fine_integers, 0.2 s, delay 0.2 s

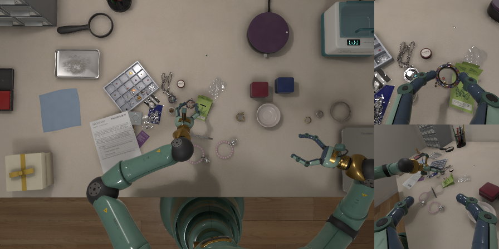R 371 -198 218, 36 87 -33, 82 -47 -33, 50, tips 0 -33 97, 0 29 97. L 494 94 72, 78 -8 -63, -10 -100 0, 26, tips 0 32 96, 0 -5 97. Camera 399 98 924, 4 -1 -100, 0 -100 1
37138,-19774,21789,-18912,-8243,-10535,5016,0,-3253,9662,0,2853,9710,49405,9353,7244,27918,-1366,13375,2623,0,3221,9623,0,-491,9680

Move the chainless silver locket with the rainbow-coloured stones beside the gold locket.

41416,-18024,16994,-21813,-6155,-9156,3243,0,-2145,9655,0,2071,9714,45188,1158,7888,27387,-2932,13114,1111,0,2751,9622,0,294,9346
